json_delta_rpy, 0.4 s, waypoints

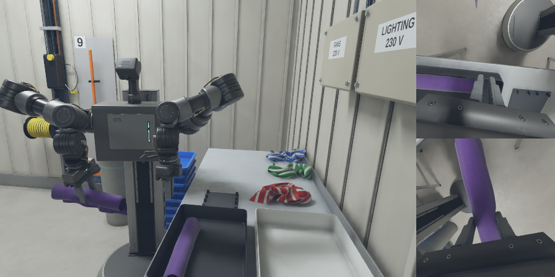R 475 -78 128, -25 7 -97, 92 -28 -26, 44. L 476 204 127, 0 0 -100, -96 29 0, 13. Base. Camera 1342 306 558, -97 4 -25, 3 100 1

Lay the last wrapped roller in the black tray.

{"right": {"position": {"x": -1.0, "y": -0.4, "z": -0.2}, "grip": 0.35}, "left": {"position": {"x": 0.0, "y": 0.5, "z": 0.1}, "rotation": {"roll": 0.4, "pitch": 0.4, "yaw": -0.2}}, "base": {"forward": 0.0, "left": 0.0, "turn_left": 0.4}}
